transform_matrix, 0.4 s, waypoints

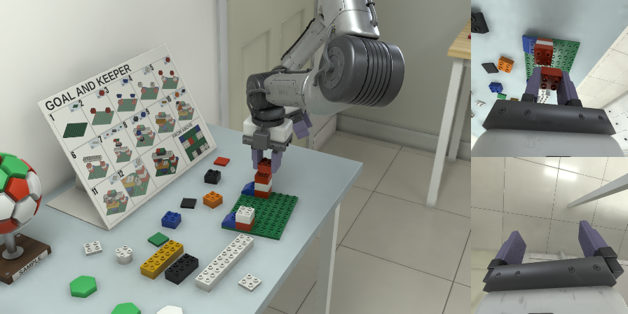R -101 -195 684, -37 36 -85, 37 90 22, 94. L 130 260 855, 0 0 -100, -83 56 0, 31. Base. Camera 393 1302 1492, -16 -85 -50, -98 19 -1
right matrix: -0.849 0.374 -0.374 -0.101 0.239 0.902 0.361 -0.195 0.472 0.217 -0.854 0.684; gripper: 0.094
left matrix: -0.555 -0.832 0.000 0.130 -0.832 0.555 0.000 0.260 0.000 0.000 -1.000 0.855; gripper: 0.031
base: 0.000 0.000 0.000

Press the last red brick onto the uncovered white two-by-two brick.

left matrix: -0.519 -0.855 -0.001 0.183 -0.855 0.519 -0.001 0.329 0.001 0.000 -1.000 0.860; gripper: 0.000
